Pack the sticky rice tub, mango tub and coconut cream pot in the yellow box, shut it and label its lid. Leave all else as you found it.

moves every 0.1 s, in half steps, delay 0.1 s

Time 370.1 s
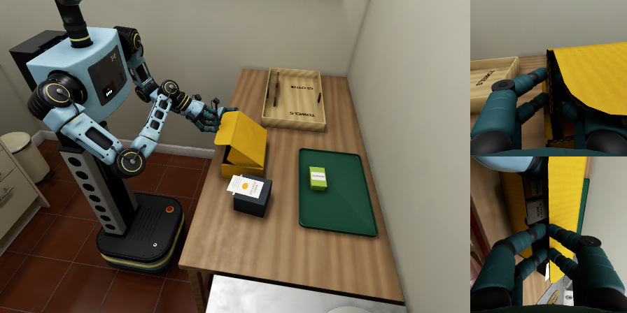C544 R482669468578562488561421490000t519491631i519503630m481504630r481492631e414662407 L507681493597504476476508403000t519507627i519493630m481494628r481508631e392679552

R500476498 Lt500501500i500499500m500499500r500501500
R500484498i500500498m500499498 L488506502t500503500i500497500m500497500r500503500e488498502
L474506505e469502496
R500496500i500500499m500499499 L451502511502502502500e445500500
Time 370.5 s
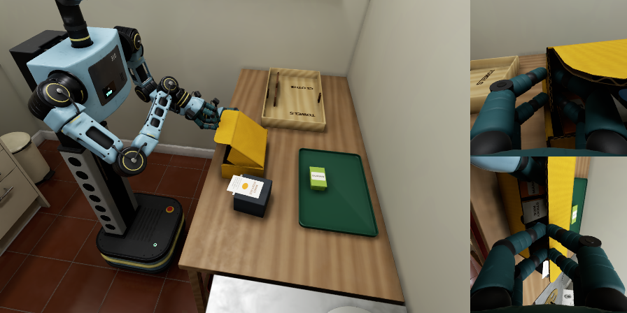C544 R482665468578562488561421490000t519491631i519504630m481505630r481492631e415661408 L506681493597505476476509403003t519510627i519491630m481492628r481511631e392679552

Rt500502499m500498499 L431500521503502504500t500502500i500497499m500497500r500502499e424496508
L435488543502504510500t500517503i500481501m500482503r500519500
L456478561499508518500t500525503i500473501m500473503r500528499
L501464571500514531500t500522502m500476502r500523500
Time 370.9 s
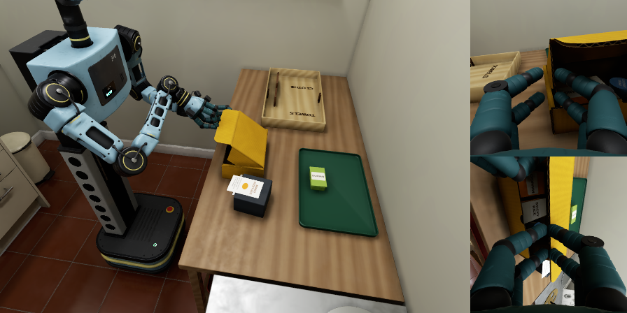C544 R482665468578562488561421490000t519492630i519505630m481506630r481493630e416661408 L496680498596509475474509404022t519520629i519481631m481483630r481521631e381678555

Rt500499501i500503501m500502501r500499501 L543456567499520541500t500513501i500486500m500485501r500512500
L580452546501524549500m500493500
Rt500500501i500502501 L602454522501524551500m500496500
Rt500500499i500503500m500503500r500499499 L613458495502522553500
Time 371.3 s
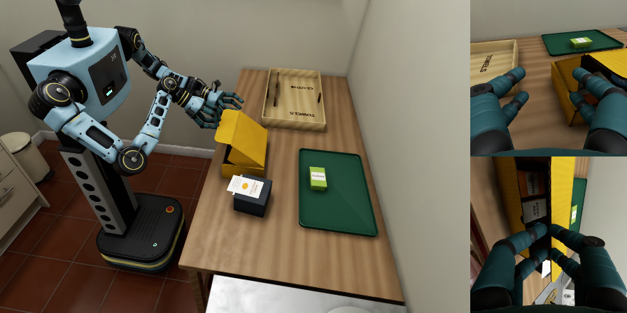C544 R482665468578562488561421490000t519491631i519507630m481507630r481491631e416661408 L504674508588530463461501408058t519537631i519463631m481464631r481538631e398665579

Rt500507496i500491495m500491495r500511494 L617460472499522551500i500499500
Rt500514492i500481488m500481488r500521487 L610468445499522551500
Rt500516491i500476485m500476485r500525484 L597478421497524551500
Rt500510495i500484491m500483491r500517491 L577492398499526551500
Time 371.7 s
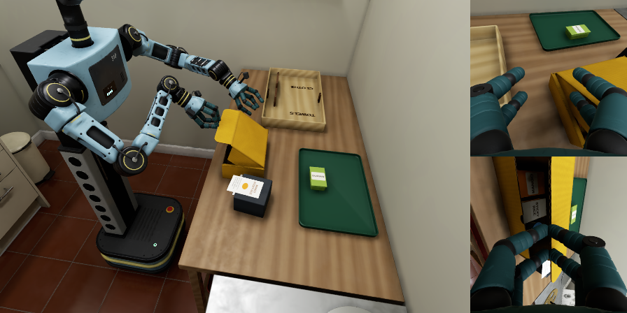C544 R482665468578562488561421490000t519494629i519505628m481505629r481495629e416661408 L523670503570555454452488413059t519538631i519462631m481462631r481538631e425651580

Rt500503499i500493497m500493497r500507497 L557504382499526549500
Rt500497501i500501501m500501501r500499501 L539516371499524547500
Ri500502500m500501500r500499500 L527524369498522545500
Ri500501500m500501500 L512532380499518537500
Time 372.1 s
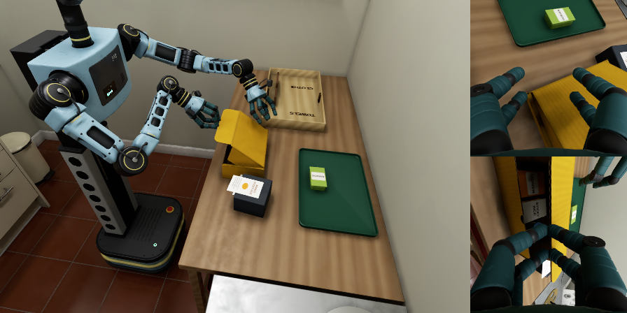C544 R482665468578562488561421490000t519492630i519505629m481506629r481493630e416661408 L534671484544571445446472421059t519538631i519462631m481462631r481538631e444645558

Rt500501499i500498499m500498499r500503498 L499540398499516529500
Rt500504498i500494498m500495497r500506497 L489540429501510518500
Rt500505498i500493497m500493497r500507496 L486534456
Rt500502500i500498499m500498499r500502499 L488522478501502504500
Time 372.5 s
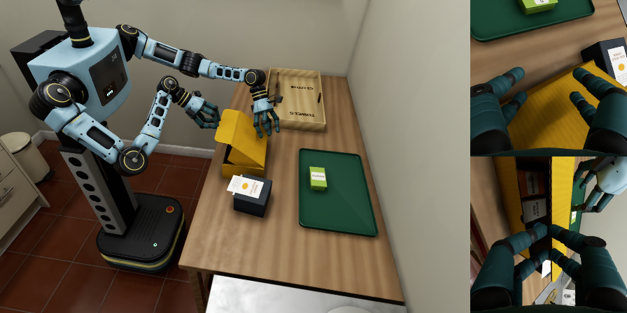C544 R482665468578562488561421490000t519492629i519505629m481506629r481493629e416661408 L534678468526577441445462426059t519538631i519462631m481462631r481538631e451639537

Rt500500501i500500501m500500501r500500501 L490510492500500502500
hold
Rr500501500 L496500499
Rt500503498i500496498m500496498r500505497
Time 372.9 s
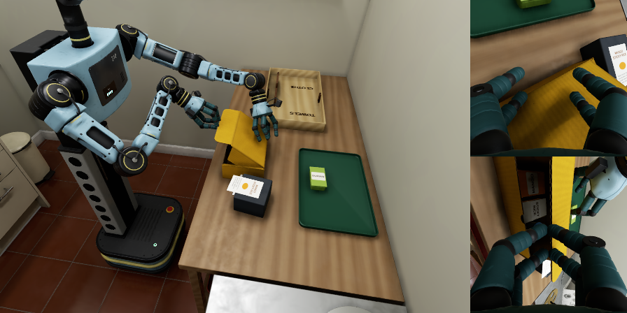C544 R482665468578562488561421490000t519492630i519506629m481507630r481492630e415661408 L533680467525577442445462426059t519538631i519462631m481462631r481538631e451639535

Ri500496498
Rt500502499i500498499m500498499r500502499
Rt500501500i500499500m500499500r500501500
Rr500501500 L496496499
Rt500501500m500499500
Ri500499500
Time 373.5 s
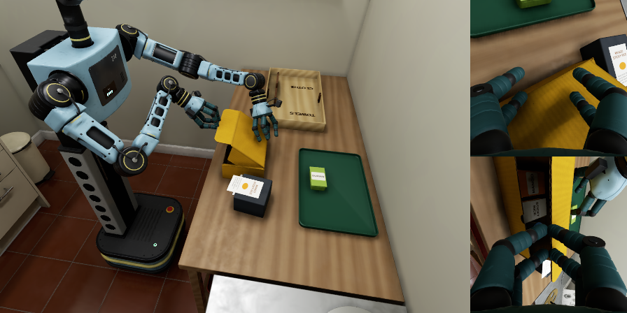C544 R482665468578562488561421490000t519492630i519506629m481507629r481493630e415661408 L533680466525577442445462426059t519538631i519462631m481462631r481538631e451639535

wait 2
L496502501
Rr500502500 L496504501
Rt500502500i500498500m500498500r500503500 L494508503500498502500
R502502498 L494508503
R504510497r500503499 L494508503
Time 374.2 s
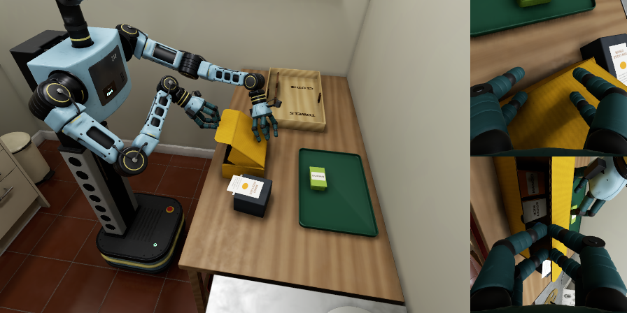C544 R482665468578562488561421490000t519492630i519506629m481507630r481493630e415661408 L533681467525577442445462426059t519538631i519462631m481462631r481538631e451640535

R507520497500498500500t500502499m500498499 L496508503
R512530498 L496506503
R514536497
R516540497 L496506501500498500500
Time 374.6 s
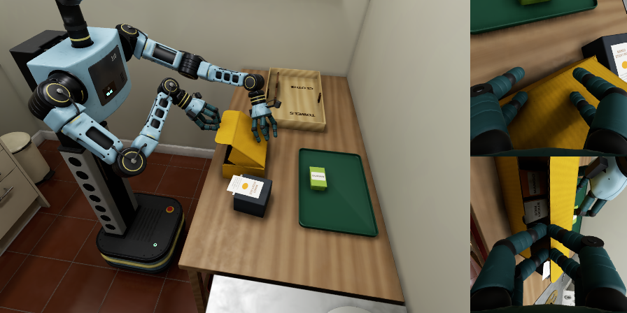C544 R482667468578561489561421491000t519492631i519504629m481507630r481493630e415662408 L532681467526577442446462425059t519538631i519462631m481463631r481538631e451640535

R518542497t500504498i500496498m500495498r500506497
R522542496 L494506501500500498500
R526542495 L494506501500500498500m500498501
R528538495t500504499i500496499m500495499r500507498 L494506501499500494500e497508517
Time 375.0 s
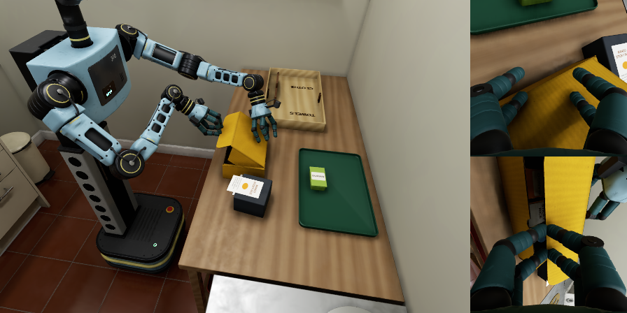C544 R485674468578562489561421491000t519493630i519504629m481505629r481493630e413663407 L532681467527577442445462425059t519538631i519462631m481463631r481538631e450641536

R528532495r500507498 L492506501499500492500
R524526496499498496500t500505499i500494498m500494498r500509497 L490504502498500488500
R518520497499498494500t500506498i500492497m500492497r500510496 L490504502497500484500
R514516497499500492500t500507497i500491496m500490496r500512495e501496494 L488504502496500480500m500497500
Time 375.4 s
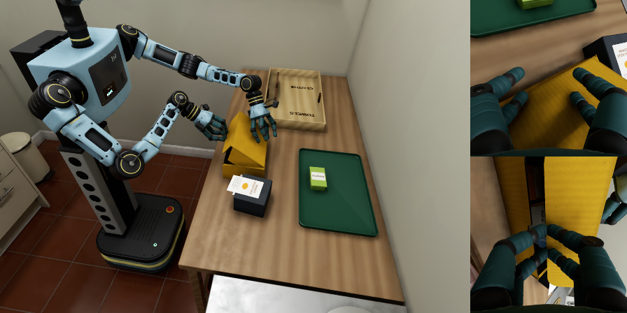C544 R490680467578561489560421491000t519493630i519505630m481505630r481493631e413663407 L532682467531575441443465425059t519538631i519462631m481463631r481538631e449643540

R512514498499500492500t500508496i500489495m500489495r500513494 L486506501496500476500
R514512497t500509496i500488494m500488494r500515493 L486506501496500476500
R513510495t500510495i500487493m500487493r500516491 L484508501496500476500m500499500
R511508496t500507496i500491495m500491495r500513493 L484510501498502476500m500501500
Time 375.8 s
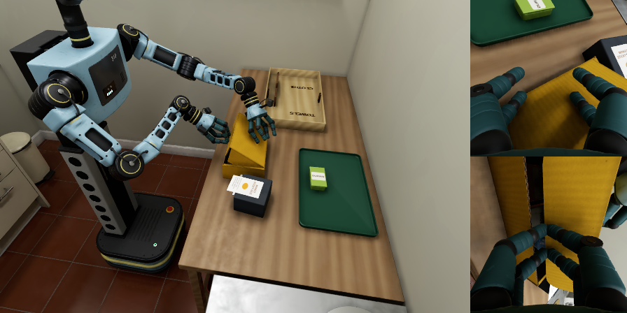C544 R492683467581558489557418492000t519493631i519504629m481504629r481493631e412663406 L531681467541569440440470426059t519538631i519462631m481461631r481538631e446647545

R507508497t500501499i500499500m500500499r500504498 L484510501499502474500
R502508500i500501500r500503499 L486512501499502474500
R496508501m500501500r500503498 L486514503500502476500r500501500
R484506503t500502499 L486514501499508474500
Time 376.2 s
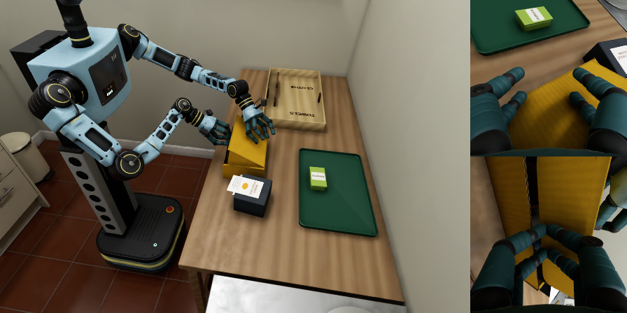C544 R493684466581558489557418492000t519491631i519504629m481505629r481492631e412663406 L530681468550560438437477426059t519538631i519462631m481461631r481537631e442652550

R472500503 L488512500501512471500
R450494505 L489512498500520467500r500501500
R436488506 L491510496500526465500
R440486495499500496500 L493508493502530465500r500502500
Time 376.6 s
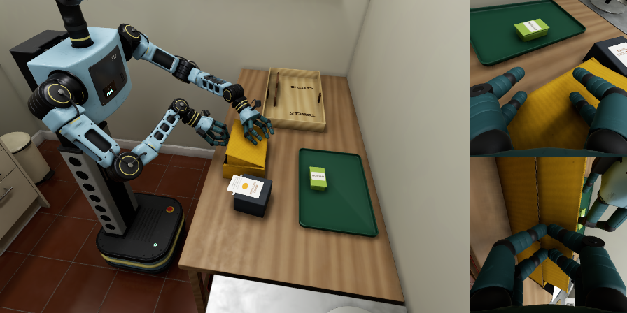C544 R489685467581558489557418492000t519492630i519505630m481506629r481492630e411665405 L528682467556550434430486430059t519538631i519462631m481461631r481537631e439655553

R454484474501500494500 L493508493504532467500
R471484440502498489500t500499500i500502500m500502500r500499500e473494432 L495510493507532470500
R479484408501496486500t500493501i500509501m500509501r500492501e461484401 L497510493509532472500
R492488381501496482500t500489501i500514501m500513501r500488501e447472382 L496508491511534473500r500503500
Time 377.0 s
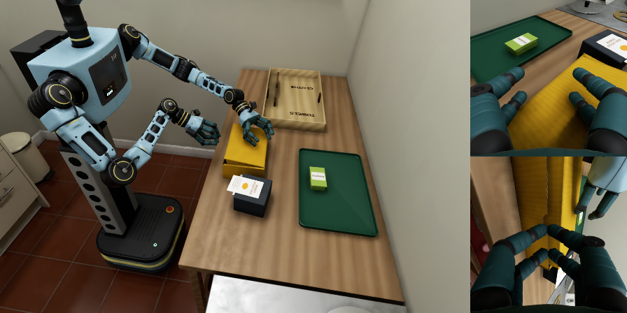C544 R481683463583555489554417492000t519492630i519506630m481507630r481492630e406666400 L528683466552540425418501443059t519538631i519462631m481462631r481537631e439654555

R502492367501496482500i500512501r500489501e437460378 L494506489513532473500
R511496362500496480500m500507501e429450383 L494506491512528477500
R515498361500496480500r500497500e427440392 L495510493511522482500
R516500365501496482500i500501500e428436406 L497508496506514489500r500505501
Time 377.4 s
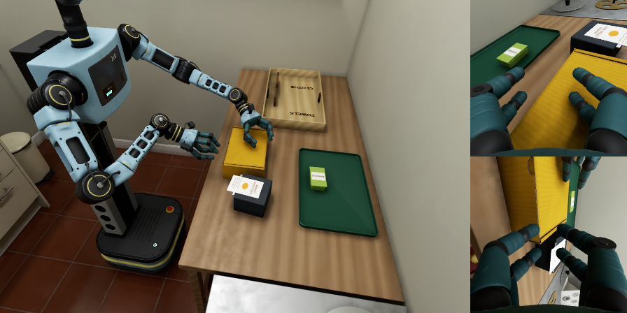C544 R481681442589546492545411493022t519481631i519519631m481519631r481481631e396660379 L527683464544538418410517460059t519538631i519462631m481462631r481536631e440655551

R515500373501496482500m500499500r500501500e432436421 L498508498t500494500i500506500m500506500r500496501
R513500396501496486500i500499500m500499500r500501500 L498504500506506499500t500488500i500512500m500512500r500489501
R510500425500498490500 L500496502509506504500t500488500i500512500m500512500r500488500
R506500458501498494500 L502480510516508509500t500488500i500512500m500512500r500488500
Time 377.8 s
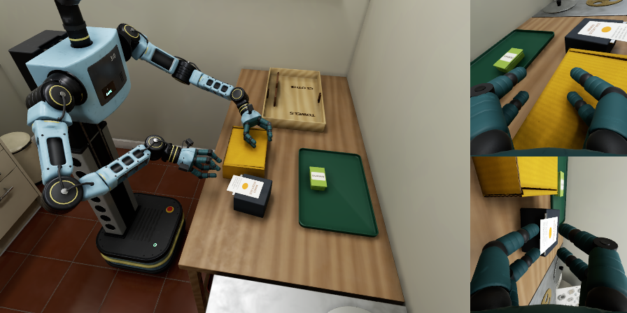C544 R483681420593536495536407493023t519481631i519520631m481519631r481481631e384649364 L527683463540538416408521466049t519532631i519467631m481466631r481534631e440654550

L502466520521512514500t500488500i500512500m500513500r500487500
L495456540526516520500t500488500i500512500m500513500r500488500
L493456558531520525500t500495500i500509500
L494462576531520525500t500494498i500509497m500509497r500491497
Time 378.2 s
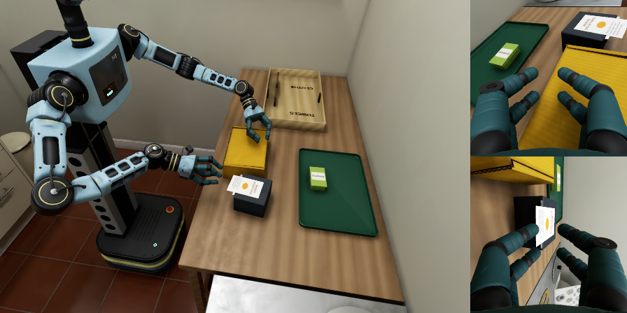C544 R485681414594533496533406493022t519481631i519519631m481519631r481481631e381646362 L527679466531550419405517474019t519517631i519481631m481481632r481519631e445648551

L495472582529518525500t500496500i500504500m500505500r500495500
L495482574524516520500t500495498i500507497m500508497r500492497
L495486558517512515500t500489495i500516493m500517492r500484492e516460501
R498498500 L494490536510508510500t500498499i500503499m500503499r500497499
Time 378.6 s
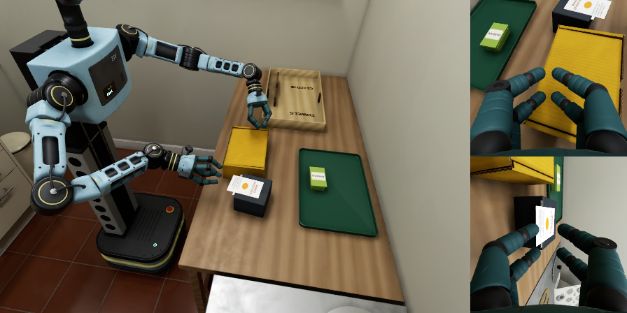C544 R484681414594533496533406493022t519481631i519519631m481519631r481481631e381647362 L526674479515566427401507487006t519511630i519489630m481490630r481510630e449639553

Lt500495499i500507498m500508497r500492497
Lt500504502i500496502m500497502r500503502
Lt500499500i500502500m500503499r500497499
Lt500503502i500495502m500496502r500505502
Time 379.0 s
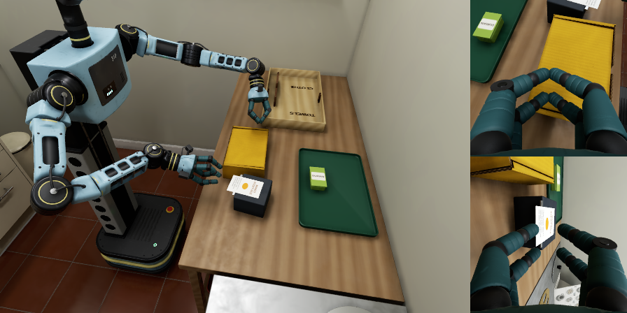C544 R484680414594533496533406493022t519481631i519519631m481519631r481481631e381646362 L526673484509570429401503490000t519508629i519494629m481493629r481507629e450635553

Li500496502r500504502
hold
Lt500501500
R496498503
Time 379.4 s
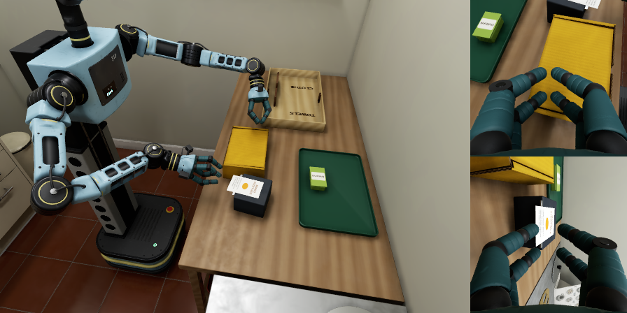C544 R484680415594533496533406493022t519481631i519519631m481519631r481481631e381646362 L526673484509570429401503490005t519511631i519489631m481490631r481511631e450635553

Lm500499500
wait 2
R504508499499502496500t500501500m500499500r500501500
R510518498499502492500i500499500
R518534497499500486500
R526544495499500482500
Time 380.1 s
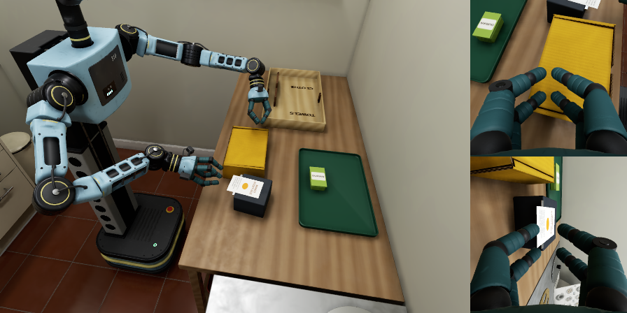C544 R486682414595531495530405493021t519481631i519518631m481518631r481482631e382648363 L526673484509570429401503490005t519511631i519489631m481489631r481511631e450635553

R532548496499500482500
R536540497499500486500t500503500i500497500m500497500r500503500
R538526497t500504499i500496499m500495499r500505499
R536512497499500496500t500503500i500498500m500498500r500503500
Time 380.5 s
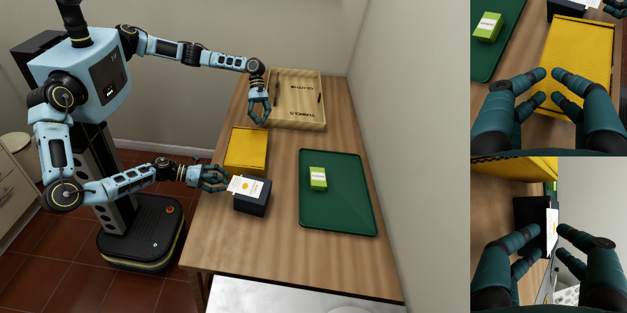C544 R492690414598521495521402493018t519483631i519517631m481516631r481483631e383654367 L526673484509570429401503490005t519511631i519489631m481489631r481511631e450635553

R528504499t500504499i500495499m500494498r500506498
R520500498500500498500t500499500i500501500m500501500r500499500
Rt500499501i500500501r500499501
Rt500499501m500502501r500498501
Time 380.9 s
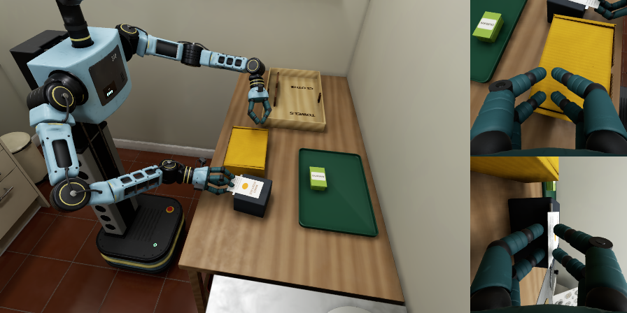C544 R497691413598520495520402494013t519485631i519514630m481513630r481487630e385656370 L526673484509570429401503490005t519511631i519489631m481489631r481511631e450635553

hold
Rt500506500i500495500m500496501r500505500
hold
Rt500506500i500495500m500495500r500505500
Rt500506500i500495500m500494500r500505500
